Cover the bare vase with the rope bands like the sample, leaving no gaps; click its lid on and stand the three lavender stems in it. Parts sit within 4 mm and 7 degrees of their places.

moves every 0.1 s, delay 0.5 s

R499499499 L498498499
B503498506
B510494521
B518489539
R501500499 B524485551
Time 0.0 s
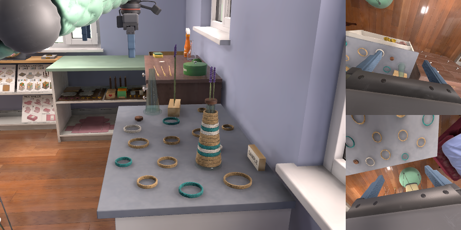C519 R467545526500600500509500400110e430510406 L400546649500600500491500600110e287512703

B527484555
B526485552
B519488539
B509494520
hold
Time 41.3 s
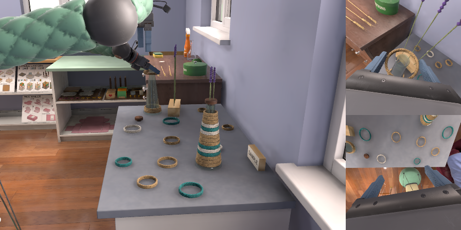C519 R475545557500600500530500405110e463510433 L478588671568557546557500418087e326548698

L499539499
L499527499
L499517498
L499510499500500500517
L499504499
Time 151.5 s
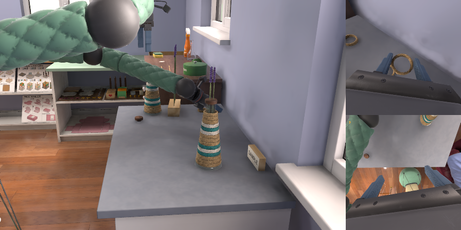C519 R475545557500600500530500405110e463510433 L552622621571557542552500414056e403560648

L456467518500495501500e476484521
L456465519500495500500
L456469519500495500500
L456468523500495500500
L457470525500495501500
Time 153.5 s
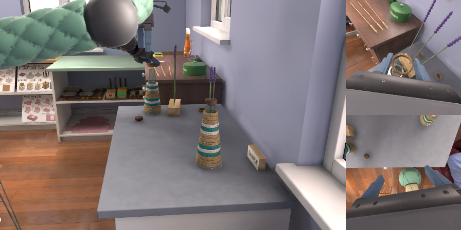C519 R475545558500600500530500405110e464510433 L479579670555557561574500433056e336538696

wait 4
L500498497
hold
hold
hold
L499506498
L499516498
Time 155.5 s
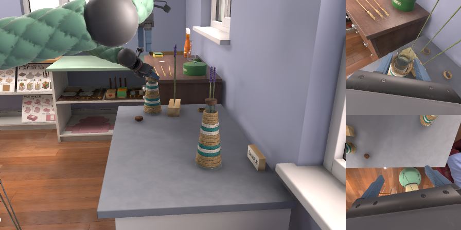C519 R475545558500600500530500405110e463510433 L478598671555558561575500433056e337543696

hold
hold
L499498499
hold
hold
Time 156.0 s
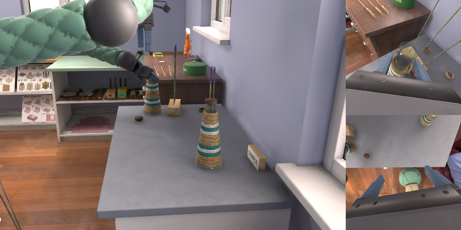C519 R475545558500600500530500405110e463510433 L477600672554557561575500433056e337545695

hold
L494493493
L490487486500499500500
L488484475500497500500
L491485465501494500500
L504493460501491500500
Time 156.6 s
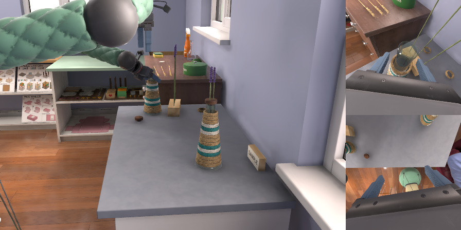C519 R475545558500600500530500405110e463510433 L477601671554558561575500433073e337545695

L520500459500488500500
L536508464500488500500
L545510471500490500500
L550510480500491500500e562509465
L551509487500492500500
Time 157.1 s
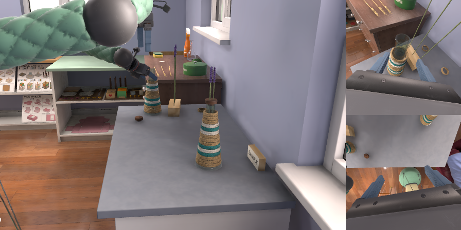C519 R474545557500600500530500405110e463510433 L473595660551557564578500438073e339544695

L551508494501494500500
L552509501501494500500
L552509510500494499500
L550509519500494499500e539509464
L545510528500495499500
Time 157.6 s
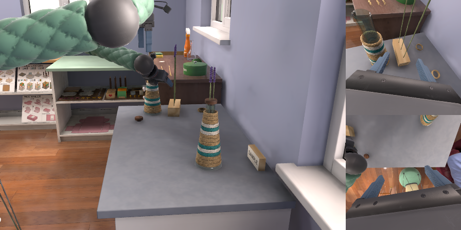C519 R475545558500600500530500405110e464510433 L494600646538558572588500453073e368548681

L541511535500495499500
L534516539500496500500
L530521540501496500500
L525525538501497499500
L520527533500498499500
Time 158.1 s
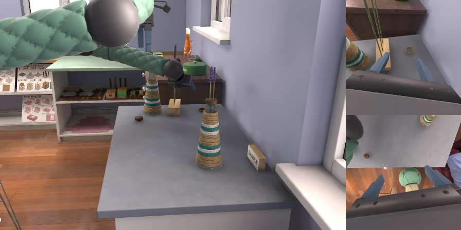C519 R475545557500600500530500405110e463510433 L521606650529558576593500464073e390552664

L514528527500498499500
L509524521
L506520515
L504514511501500500500
L502511507
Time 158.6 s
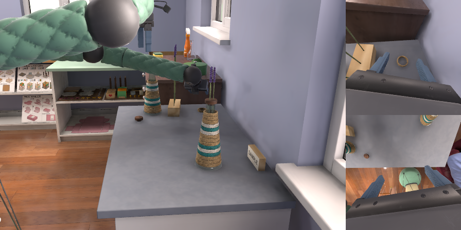C519 R475545557500600500530500405110e463510433 L538618669523558578596500472073e402558650

L500507504
L500502502
L500500500
hold
hold
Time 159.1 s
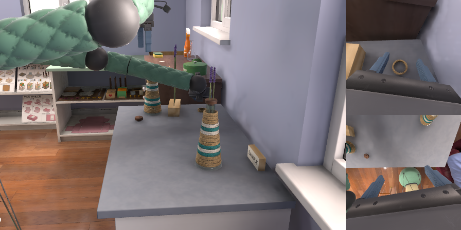C519 R475545557500600500530500405110e463510433 L543629678521557579597500474073e407565641

hold
L498505500500499500500
L498514500
L497521499
L497521500e513517471
L498517499
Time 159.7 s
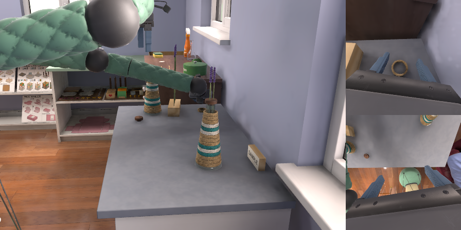C519 R475545557500600500530500405110e463510433 L544631679521557579596500474073e408567639

L498509498
L498503498
L498499499
hold
L498497500500500500472
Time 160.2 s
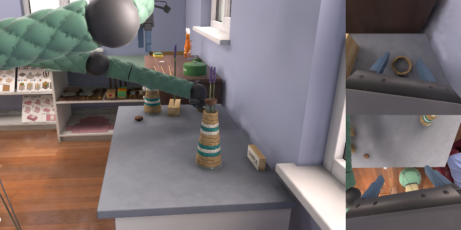C519 R475545557500600500530500405110e463510433 L544640679521557579597500475073e409571635

hold
hold
hold
hold
hold
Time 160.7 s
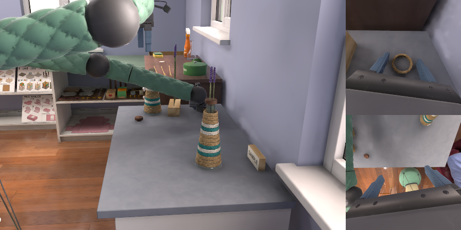C519 R475545557500600500530500405110e463510433 L544642679521557579597500475073e410572634

L498496499
L497489498
L496480497
L492467491
L487459483
L482456477e490481518
L479457473500501500500e492482517
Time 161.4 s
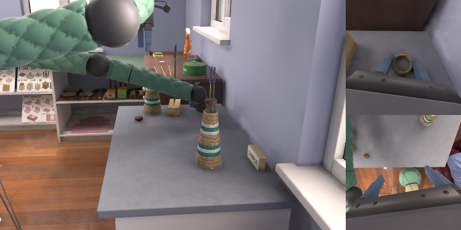C519 R475545557500600500530500405110e463510433 L544642679521557579597500474054e410572634

L476457469e491482516
L474457468
L473460468
L472460469500501500500
L470462470
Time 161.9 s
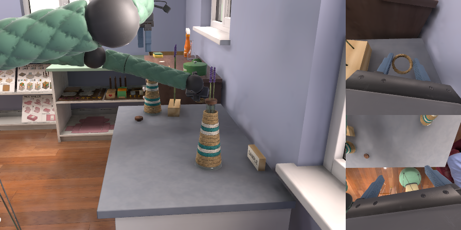C519 R474545557500600500530500405110e463510433 L538625672522557579596500474054e404563646

L468462471500501501500
L465464475500502501500e489485512
L461465481500503501500
L456469491499504500500
L454473502499504500500
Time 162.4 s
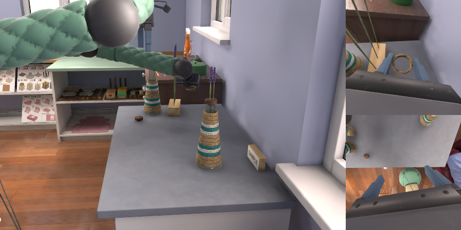C519 R475545557500600500530500405110e463510433 L524604657524557579596499472054e395552658

L453475516500504501500
L456478525500504501500
L460482531500504500500
Re502506505 L465487530500503500500e463495521
L471491528500502501500
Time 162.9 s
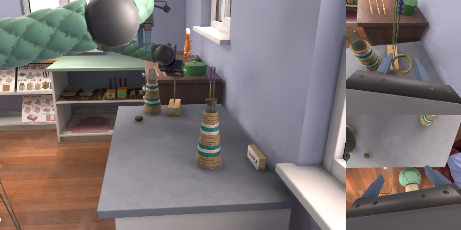C519 R475545557500600500530500405110e463510433 L505587648528557577594499466054e384544670

L476494524500502500500
L482498518
L485500515500501500500
L490501510
L492501508
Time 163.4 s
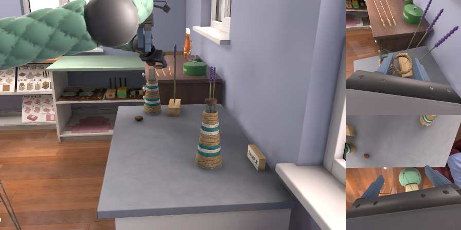C519 R474545558500600500530500405110e464510433 L485578662533557575592500460054e361539685

L496500503
L498499500
L499499499
hold
hold
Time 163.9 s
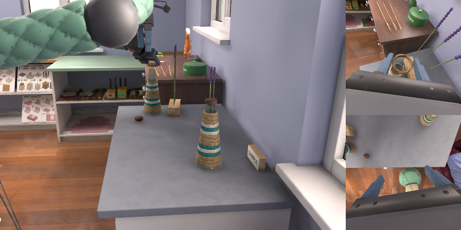C519 R475545558500600500530500405110e464510433 L477579671534558574591500458054e348539691

hold
L499505499
L499514499
L499525499
L499531499e507513497
L499530499501501500500e507511497
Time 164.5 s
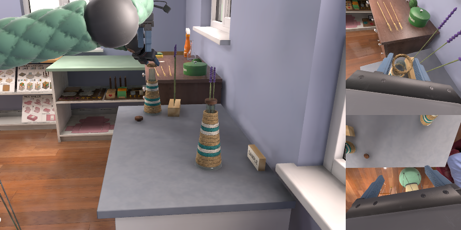C519 R475545558500600500530500405110e464510433 L477579672534558574591500458054e347539692

L499523499
L499515498
L499508498500500500516
hold
hold
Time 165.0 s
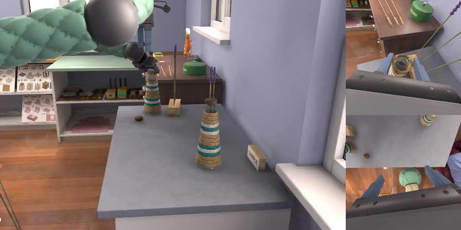C519 R475545558500600500530500405110e464510433 L476589672534558574591500458054e347543692

L500498499
hold
hold
hold
L496493492
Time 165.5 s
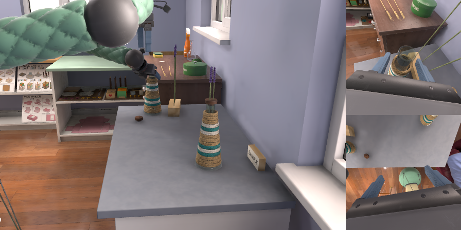C519 R475545558500600500530500405110e464510433 L476597672535557574591500458070e348546692

L494488484
L494483473
L498483466
L511491462
L524503464e541505481
Re501502505 L536514468e550509476
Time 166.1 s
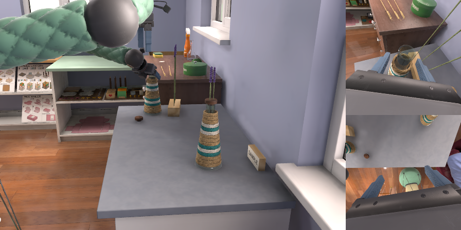C519 R475545558500600500530500405110e464510433 L476596670535557574591500458070e348546692

L541519475e546512474
L543522479e546515471
L544525481e545518469
L544524482e544517467
L545524482500501499500
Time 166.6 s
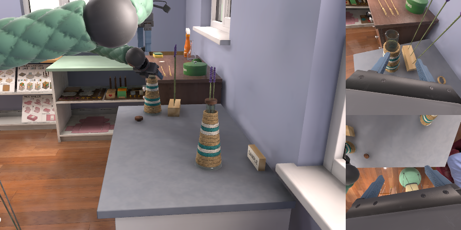C519 R475545557500600500530500405110e464511433 L481594653535557574591500458070e358545687

L545524484
L545525485
L545525484500501500500
L544525484
L541523484
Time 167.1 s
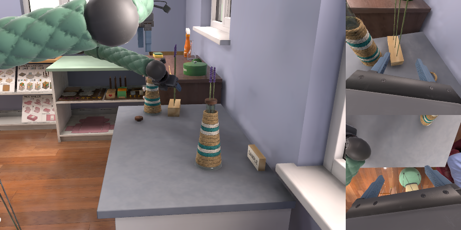C519 R475545558500600500530500405110e463510433 L502605644534557574591501458070e379551673

L539521485500501499500
L533519487e529515458
L527515490
L521510492
L516508494500501500500
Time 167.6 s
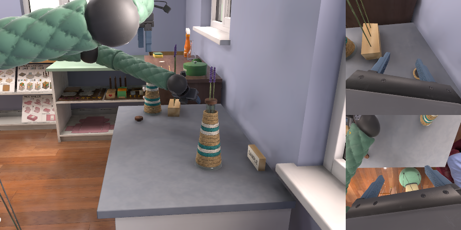C519 R475545557500600500530500405110e463509433 L525619636535557574590501457070e397559655

L511506496
L507504497
L503502498
L501500499
hold
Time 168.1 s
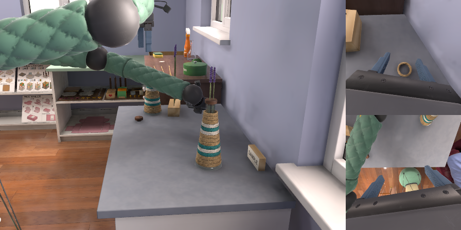C519 R475545557500600500530500405110e463510433 L543629629535557574590500457070e409564638

hold
hold
hold
hold
L498498501
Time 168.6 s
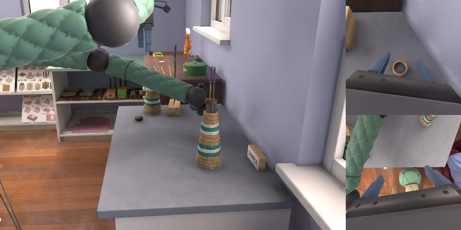C519 R475545557500600500530500405110e463510433 L546631628536557574590500456070e411566633

L498498502
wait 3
L499506500
L498515500
L498522500
L499522500
L499517499
L498511499
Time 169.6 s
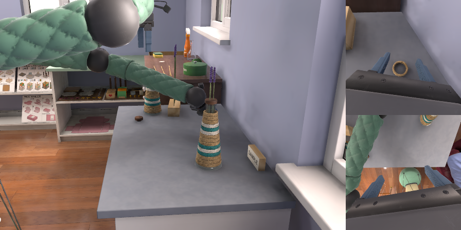C519 R475545557500600500530500405110e463510433 L546631629536557574590500456070e411566634

hold
L499499501
L499498500500500500472
L499498500
hold
